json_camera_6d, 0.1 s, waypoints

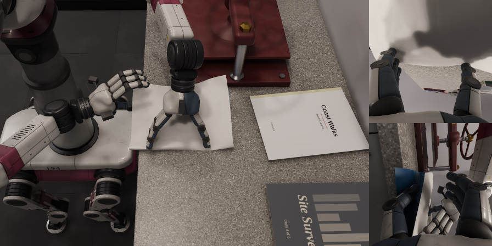R -120 -94 1051, 91 -33 24, 1 -57 -82, 55, tips 0 -32 145, 23 41 147, 0 41 146, -23 41 147. L -17 48 984, -8 91 42, 100 6 5, 126, tips 0 77 144, 23 -76 146, 0 -74 147, -23 -74 146. Camera 856, 1 -57 -82
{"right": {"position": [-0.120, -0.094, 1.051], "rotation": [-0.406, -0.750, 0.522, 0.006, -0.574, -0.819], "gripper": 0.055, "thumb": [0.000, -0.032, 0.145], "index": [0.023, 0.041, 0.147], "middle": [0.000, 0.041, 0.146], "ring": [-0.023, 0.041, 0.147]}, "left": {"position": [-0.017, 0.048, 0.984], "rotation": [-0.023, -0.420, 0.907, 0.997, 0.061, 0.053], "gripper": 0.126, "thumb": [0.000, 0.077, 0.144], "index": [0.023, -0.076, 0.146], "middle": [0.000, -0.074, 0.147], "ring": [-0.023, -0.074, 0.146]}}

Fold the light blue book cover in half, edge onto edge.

{"right": {"position": [-0.153, -0.097, 1.050], "rotation": [-0.407, -0.756, 0.513, 0.012, -0.566, -0.824], "gripper": 0.114, "thumb": [0.000, -0.078, 0.141], "index": [0.023, 0.061, 0.147], "middle": [0.000, 0.064, 0.147], "ring": [-0.023, 0.061, 0.147]}, "left": {"position": [-0.018, 0.050, 0.989], "rotation": [-0.037, -0.425, 0.904, 0.996, 0.063, 0.070], "gripper": 0.117, "thumb": [0.000, 0.068, 0.148], "index": [0.023, -0.067, 0.149], "middle": [0.000, -0.074, 0.147], "ring": [-0.023, -0.073, 0.147]}}
